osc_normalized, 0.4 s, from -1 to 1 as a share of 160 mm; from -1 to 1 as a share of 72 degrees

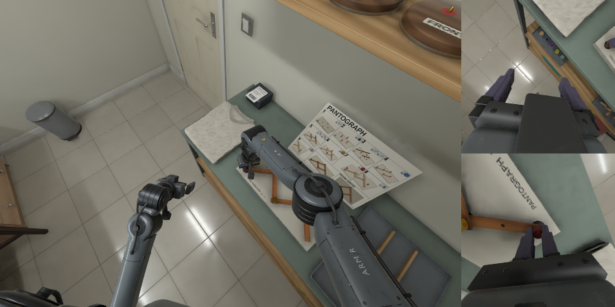R 539 6 49, 0 0 -100, -43 90 0, 19. L 369 261 158, 47 2 -88, 1 -100 -2, 94. Base. Camera 220 14 861, 42 10 -90, 23 -97 0

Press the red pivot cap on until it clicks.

[0.000, 0.000, 0.000, 0.000, 0.000, 0.000, 0.28, 0.000, 0.000, 0.000, 0.000, 0.000, 0.000, -1.00, 0.000, 0.000, 0.000]
